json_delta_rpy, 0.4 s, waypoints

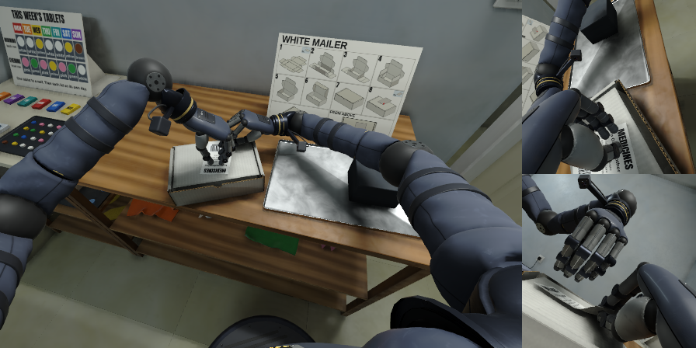R 606 -42 94, 0 85 -52, 0 52 85, 0, tips 15 40 124, 21 50 125, 4 52 124, -12 47 122, -27 49 109. L 522 -3 117, 0 11 -99, 5 99 11, 10, tips 15 -34 124, 21 -60 125, 4 -59 125, -13 -60 122, -27 -62 109. Base. Head -14 50. Camera 125 -19 517, 62 -16 -77, -24 -97 0

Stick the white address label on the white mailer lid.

{"right": {"position": {"x": -0.3, "y": -0.8, "z": -2.7}, "rotation": {"roll": -0.1, "pitch": 0.0, "yaw": 0.2}, "grip": 0.01, "thumb": {"thumb_x": 1.9, "thumb_y": 14.1, "thumb_z": -5.6}, "index": {"index_x": -1.2, "index_y": -10.8, "index_z": -4.1}, "middle": {"middle_x": 0.2, "middle_y": -3.6, "middle_z": -1.7}, "ring": {"ring_x": 0.0, "ring_y": -0.1, "ring_z": 0.0}, "little": {"little_x": 0.1, "little_y": 0.0, "little_z": 0.0}}, "left": {"position": {"x": 0.2, "y": -2.7, "z": -1.8}, "rotation": {"roll": -0.1, "pitch": -0.1, "yaw": 0.1}, "thumb": {"thumb_x": 0.1, "thumb_y": 0.1, "thumb_z": 0.0}, "index": {"index_x": 0.0, "index_y": -0.1, "index_z": 0.0}, "middle": {"middle_x": 0.0, "middle_y": -0.5, "middle_z": 0.7}, "ring": {"ring_x": 0.0, "ring_y": 0.0, "ring_z": -0.2}, "little": {"little_x": 0.0, "little_y": 0.1, "little_z": 0.0}}}
